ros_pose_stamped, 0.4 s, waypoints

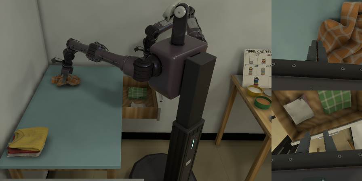R 365 -104 999, -4 5 -100, 54 -84 -7, 30. L 696 363 929, 16 20 -97, 78 -63 0, 2. Base. Camera -686 975 1868, 60 -56 -57, -66 -75 4
right_pose: {position: {x: 0.3652, y: -0.1038, z: 0.9993}, orientation: {x: -0.959, y: -0.282, z: 0.011, w: 0.031}}
right_gripper: {position: 0.0302}
left_pose: {position: {x: 0.6965, y: 0.3626, z: 0.9290}, orientation: {x: -0.895, y: -0.427, z: -0.116, w: 0.057}}
left_gripper: {position: 0.0020}
base: {forward: 0.0000, left: 0.0000, turn_left: 0.000}

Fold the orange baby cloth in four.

right_pose: {position: {x: 0.3645, y: -0.1036, z: 1.0372}, orientation: {x: -0.959, y: -0.283, z: 0.011, w: 0.031}}
left_pose: {position: {x: 0.6957, y: 0.3626, z: 0.9669}, orientation: {x: -0.894, y: -0.428, z: -0.116, w: 0.058}}
left_gripper: {position: 0.0000}
